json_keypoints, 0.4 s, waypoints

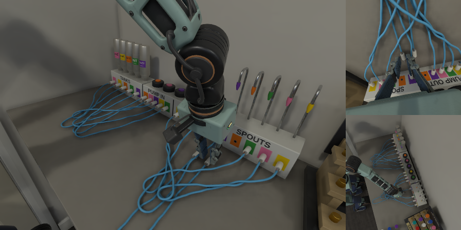R 541 -274 911, 37 2 -93, -6 100 0, 19. Base. Camera 220 -419 1227, 65 56 -52, 68 -74 6
{"arm": {"points": [497.1, -276.7, 1022.5, 542.2, -293.4, 910.8, 540.0, -254.4, 910.9]}, "base": [0.0, 0.0, 0.000]}

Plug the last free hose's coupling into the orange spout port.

{"arm": {"points": [496.2, -277.0, 1007.4, 541.5, -293.7, 895.8, 539.3, -254.7, 895.9]}, "base": [0.3, 0.0, 0.000]}
